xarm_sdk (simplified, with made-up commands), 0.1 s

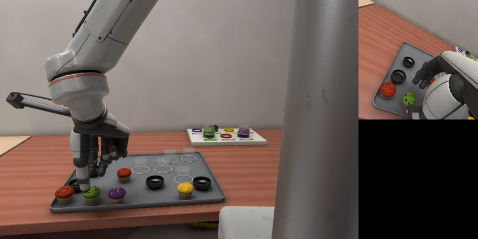R 330 475 876, 7 13 -99, 100 0 7, 53, tips 21 29 176, 34 104 178, 9 104 178, -14 57 94, -30 55 84. Base. Camera -215 249 1143, 97 2 -22, 3 -100 0
arm.set_servo_cartesian([330.3, 474.6, 875.9, 175.8, -7.4, 90.3])
arm.set_gripper_position(331)
arm.move_thumb(21.3, 29.5, 176.5)
arm.move_index(34.2, 103.9, 178.4)
arm.move_middle(9.0, 103.9, 178.3)
arm.move_ring(-14.1, 57.2, 93.6)
arm.move_little(-30.1, 55.3, 84.1)
base.move(0.0, 0.0, 0.0)

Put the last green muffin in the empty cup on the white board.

arm.set_servo_cartesian([329.0, 475.2, 873.7, 176.2, -7.6, 90.5])
arm.move_thumb(21.4, 29.4, 176.5)
arm.move_index(34.1, 103.2, 178.4)
arm.move_little(-30.3, 55.4, 83.9)
base.move(0.0, 0.1, 0.0)
